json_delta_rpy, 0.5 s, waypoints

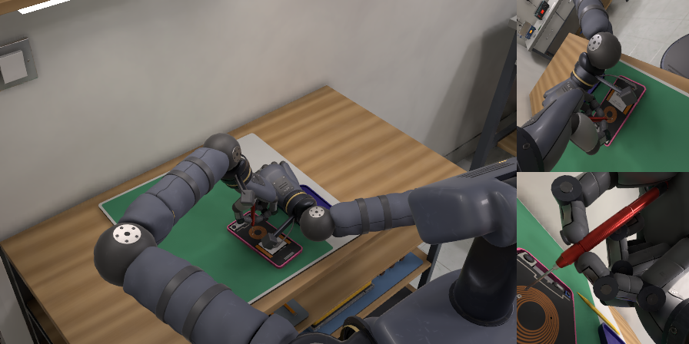R 681 37 835, 77 -5 -64, 62 31 72, 0, tips 35 65 102, 21 42 64, 5 40 64, -10 38 59, -22 38 55. L 556 110 848, 6 20 -98, -2 98 20, 0, tips 18 -36 107, 19 -57 108, 6 -46 63, -10 -43 56, -22 -42 51. Base. Camera -283 470 1796, 69 -31 -66, -39 -92 2

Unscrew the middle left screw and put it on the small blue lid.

{"right": {"position": {"x": -0.1, "y": -0.5, "z": -0.1}, "thumb": {"thumb_x": -0.5, "thumb_y": 0.3, "thumb_z": -0.3}, "index": {"index_x": -0.1, "index_y": -0.1, "index_z": 0.6}, "middle": {"middle_x": 0.0, "middle_y": -0.3, "middle_z": 0.0}, "ring": {"ring_x": 0.0, "ring_y": 0.0, "ring_z": -0.1}, "little": {"little_x": 0.3, "little_y": -0.4, "little_z": 0.1}}, "left": {"position": {"x": 0.0, "y": -2.2, "z": -2.8}, "rotation": {"roll": 0.1, "pitch": -0.3, "yaw": -22.2}, "thumb": {"thumb_x": 0.2, "thumb_y": -8.1, "thumb_z": -4.7}, "index": {"index_x": 1.0, "index_y": 5.8, "index_z": -2.9}, "middle": {"middle_x": 0.1, "middle_y": 0.2, "middle_z": -0.3}, "ring": {"ring_x": -0.2, "ring_y": 0.6, "ring_z": -0.2}, "little": {"little_x": 0.4, "little_y": 0.0, "little_z": -0.1}}}
